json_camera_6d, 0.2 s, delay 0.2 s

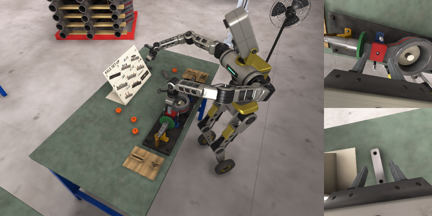R -145 -425 1818, -49 43 76, 37 -69 63, 61. L 62 3 1272, -2 67 74, 44 -66 61, 58. Base. Camera 1933, 1 -68 -74
{"right": {"position": [-0.145, -0.425, 1.818], "rotation": [-0.792, -0.584, -0.177, 0.367, -0.688, 0.626], "gripper": 0.061}, "left": {"position": [0.062, 0.003, 1.272], "rotation": [-0.897, -0.336, 0.288, 0.442, -0.657, 0.610], "gripper": 0.058}, "base": [0.000, 0.000, 0.000]}

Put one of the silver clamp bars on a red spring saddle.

{"right": {"position": [-0.148, -0.424, 1.817], "rotation": [-0.785, -0.592, -0.181, 0.371, -0.684, 0.629], "gripper": 0.061}, "left": {"position": [0.062, 0.003, 1.272], "rotation": [-0.897, -0.336, 0.288, 0.442, -0.658, 0.610], "gripper": 0.058}, "base": [0.000, 0.000, 0.000]}
